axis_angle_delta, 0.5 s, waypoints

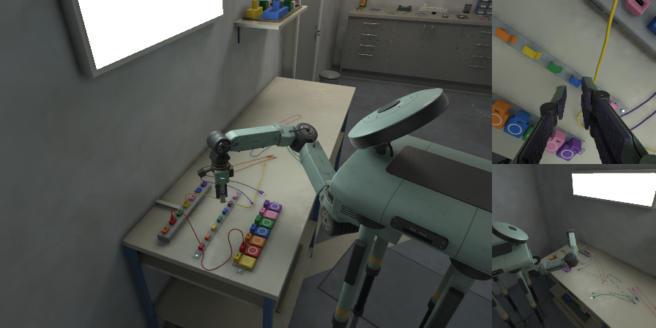R 658 139 957, 0 0 -100, 79 -61 0, 21. Base. Camera -64 833 1810, 53 -62 -57, -76 -65 -1

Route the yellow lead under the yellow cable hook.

position: 3.3 -1.1 -1.9
base: 0.0 0.0 0.0
